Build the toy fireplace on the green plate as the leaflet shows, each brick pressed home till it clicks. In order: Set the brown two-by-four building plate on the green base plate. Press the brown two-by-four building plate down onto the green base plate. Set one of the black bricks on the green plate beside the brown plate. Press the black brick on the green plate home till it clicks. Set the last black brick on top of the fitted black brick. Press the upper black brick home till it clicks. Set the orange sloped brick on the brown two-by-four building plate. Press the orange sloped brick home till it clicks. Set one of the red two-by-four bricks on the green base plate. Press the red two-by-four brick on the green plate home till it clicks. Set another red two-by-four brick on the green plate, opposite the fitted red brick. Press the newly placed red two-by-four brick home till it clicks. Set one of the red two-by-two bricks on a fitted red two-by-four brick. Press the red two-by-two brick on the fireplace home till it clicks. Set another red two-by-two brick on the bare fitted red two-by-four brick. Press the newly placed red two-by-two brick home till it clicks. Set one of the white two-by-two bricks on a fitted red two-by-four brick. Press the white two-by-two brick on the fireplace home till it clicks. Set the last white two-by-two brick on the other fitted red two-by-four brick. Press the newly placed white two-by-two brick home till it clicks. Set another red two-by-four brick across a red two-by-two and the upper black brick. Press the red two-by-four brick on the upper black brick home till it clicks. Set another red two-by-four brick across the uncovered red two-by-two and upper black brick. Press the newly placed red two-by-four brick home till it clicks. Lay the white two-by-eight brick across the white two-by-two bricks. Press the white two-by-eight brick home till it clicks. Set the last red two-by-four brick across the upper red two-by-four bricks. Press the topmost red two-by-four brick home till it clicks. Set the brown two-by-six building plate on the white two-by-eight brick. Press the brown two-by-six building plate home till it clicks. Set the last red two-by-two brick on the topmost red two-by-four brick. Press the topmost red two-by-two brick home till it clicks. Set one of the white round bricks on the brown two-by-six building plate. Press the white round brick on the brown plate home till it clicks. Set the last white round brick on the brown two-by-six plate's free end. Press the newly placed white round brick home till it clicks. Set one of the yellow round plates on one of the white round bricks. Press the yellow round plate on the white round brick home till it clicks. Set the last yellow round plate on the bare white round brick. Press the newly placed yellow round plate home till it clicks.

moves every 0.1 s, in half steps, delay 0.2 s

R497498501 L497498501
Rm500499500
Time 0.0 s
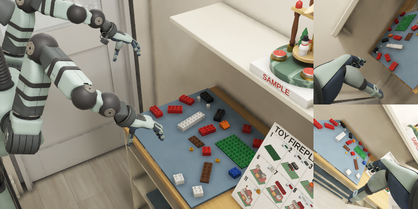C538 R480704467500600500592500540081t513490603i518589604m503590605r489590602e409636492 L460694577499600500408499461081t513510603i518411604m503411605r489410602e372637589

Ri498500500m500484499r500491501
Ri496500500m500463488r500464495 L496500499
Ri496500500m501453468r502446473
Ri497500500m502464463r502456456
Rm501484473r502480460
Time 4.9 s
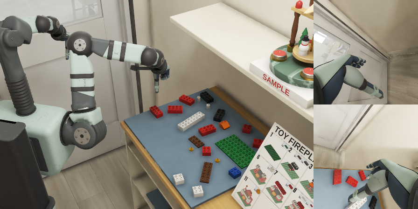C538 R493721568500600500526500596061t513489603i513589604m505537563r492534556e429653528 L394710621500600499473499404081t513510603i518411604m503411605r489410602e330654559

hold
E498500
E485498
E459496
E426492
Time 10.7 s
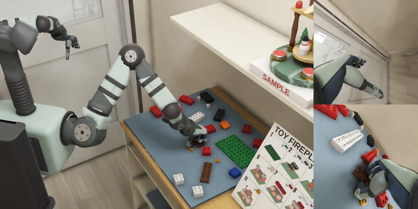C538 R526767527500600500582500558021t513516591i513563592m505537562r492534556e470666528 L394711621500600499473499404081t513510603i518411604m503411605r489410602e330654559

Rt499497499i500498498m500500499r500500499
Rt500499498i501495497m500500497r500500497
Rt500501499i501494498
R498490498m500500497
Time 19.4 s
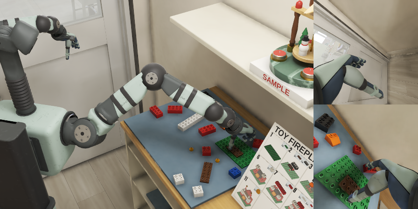C538 R567756514500600500585500553081t513490603i519588605m505589605r492534555e488675509 L394711621500600499473499404081t513510603i518411604m503411605r489410602e330654559

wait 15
R494498512500506500500t500507501i501498501m500497500
R488496530500516500500t500510501i501494501m500493500
R483494558500532500500t500513501i500491501m500490500
R475494582500546500500t500512500i500490500m500489500
R469492600500556498500t500511500i500490499m500489500
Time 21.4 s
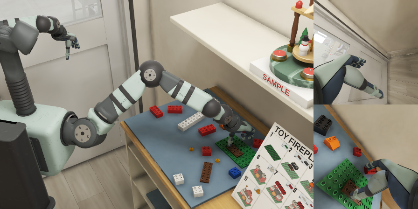C538 R565756518500600500589500545074t513497604i520584606m505585605r492534555e486674513 L394711621500600499473499404081t513510603i518411604m503411605r489410602e330654559

R469492606500560498500t500506500i500490499m500489500e433510605
R469494608500562500500t500506500i500495500m500495500
R471496606500560500500i500495500m500495500
R473494600500558500500t500504500i500498500m500499500
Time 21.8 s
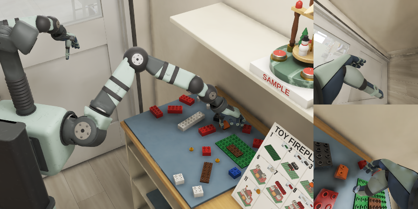C538 R560754537500600500600500510052t513508604i520572605m505573605r492534555e472672533 L394711621500600499473499404081t513510603i518411604m503411605r489410602e330654559

R473494590500552500500t500514498i500492500m500494499r500500499
R479496566500538498500t499500500i500498500m500498500r500500501
R486498540500524498500t500507499i500495500m500495500r500500499
R494498516t500494501i500502500m500500501r500500501
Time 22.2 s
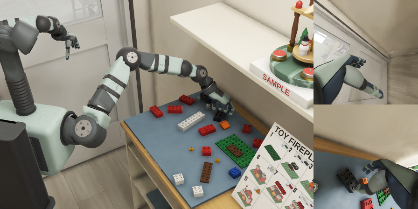C538 R555753559499600500594500467041t513515604i520567605m505568605r492534555e464679547 L394711621500600499473499404081t513510603i518411604m503411605r489410602e330654559

hold
hold
Rt500497500i500501500
R498500498
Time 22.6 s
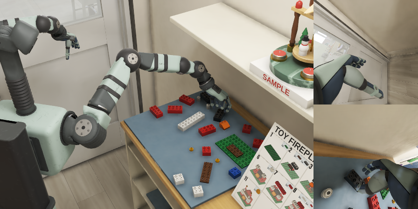C538 R553753565500600500590500457040t513514605i520566605m505566605r492534556e464682549 L394711621500600499473499404081t513510603i518411604m503411605r489410602e330654559

R498516498
R498532496
R500532496
R498522496
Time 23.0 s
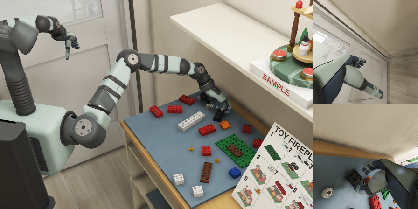C538 R553754565500600500590500457042t513512605i520567605m505566605r492534556e464683549 L394711621500600499473499404081t513510603i518411604m503411605r489410602e330654559

R498508498502500500500
hold
hold
hold
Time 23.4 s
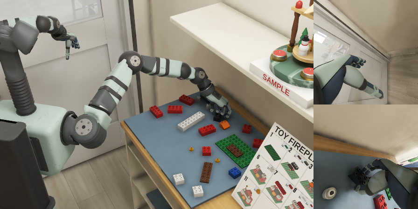C538 R553760565500600500590500457042t513512604i520567605m505566605r492534556e465685550 L394711621500600499473499404081t513510603i518411604m503411605r489410602e330654559

Rt500502500i500498500m500498500
Rt500506500i500495500m500494500
Rt500509500i500492500m500491500
R496498498t500511500i500490500m500489500
Rt500511500i500489500m500494500
Rt500503499i500500499m500498499
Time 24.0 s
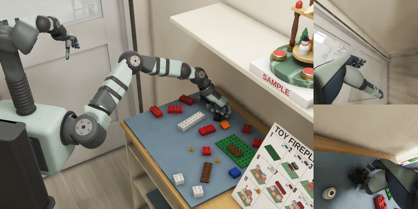C538 R553760565500600500590500457035t513515605i520564605m505563606r492534556e465685550 L394711621500600499473499404081t513510603i518411604m503411605r489410602e330654559

Rt501510497i499498499m500495497r500500498
Rt501517495i499494498m499492496
R498496498t501518495i499492498m499491496r500500497
R498482498t501518495i499490498m499489497
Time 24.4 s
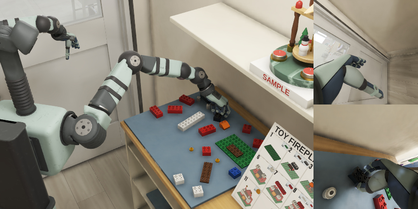C538 R553760565500600500590500457028t513518605i520560605m506559606r492534555e465685550 L394711621500600499473499404081t513510603i518411604m503411605r489410602e330654559

R498466498t501518495r500500498
R502454488500494500500r500500498
R508448474500486500500r500500498
R516460450500472500500
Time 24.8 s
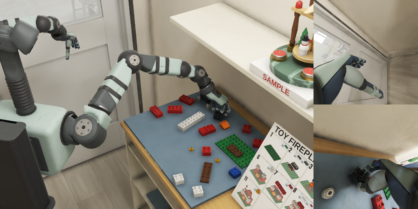C538 R553757565500600500590500457026t513519604i520559605m505558606r492534552e465683549 L394711621500600499473499404081t513510603i518411604m503411605r489410602e330654559

R523478428500460500500t501519495m500490496r500500498
R527492416500452500500e526474458
R531498408500448500500e538480448
R533504406500446500500r500501498e551486436
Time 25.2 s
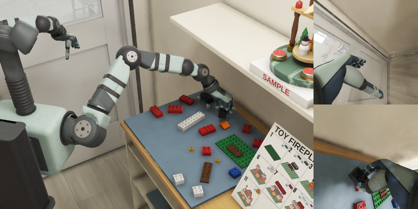C538 R557749555500600500597500476026t513519604i520559605m505558606r492534550e465676543 L394711621500600499473499404081t513510603i518411604m503411605r489410602e330654559

R531510406500446500500e563496425
R531516408500446500500
R531520410500446500500
R525522424500454500500r500501499
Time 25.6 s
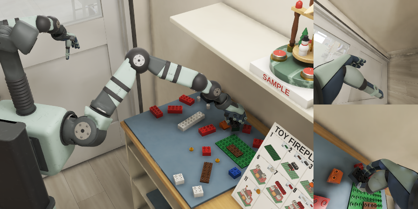C538 R565751535500600500599500516026t513519605i520558605m505558605r492535548e476672529 L394711621500600499473499404081t513510603i518411604m503411605r489410602e330654559

R517520442500466500500
R510514466500480500500
R502508486500492500500
R498502496
